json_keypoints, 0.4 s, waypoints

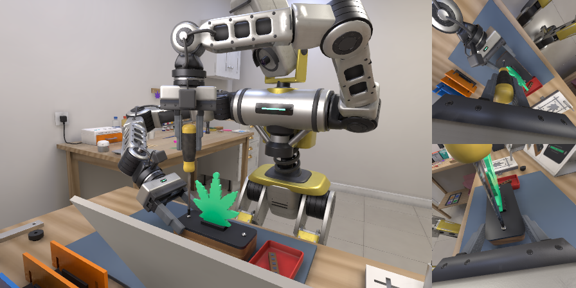R 433 -53 45, -4 87 -50, 100 5 0, 76. L 434 -59 216, -1 1 -100, -57 82 1, 29. Base. Camera 839 275 314, -82 -54 -18, -55 83 3
{"right": {"points": [438.5, -157.0, 105.3, 385.5, -55.6, 45.3, 481.1, -50.7, 45.6]}, "left": {"points": [434.9, -60.8, 335.6, 420.3, -39.3, 215.9, 448.2, -79.6, 215.3]}, "base": [0.0, 0.0, 0.000]}

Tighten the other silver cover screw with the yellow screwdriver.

{"right": {"points": [438.7, -157.0, 105.4, 390.5, -55.4, 45.4, 475.9, -50.7, 45.8]}, "left": {"points": [435.6, -59.9, 328.5, 419.1, -47.0, 208.7, 449.9, -71.1, 208.3]}}
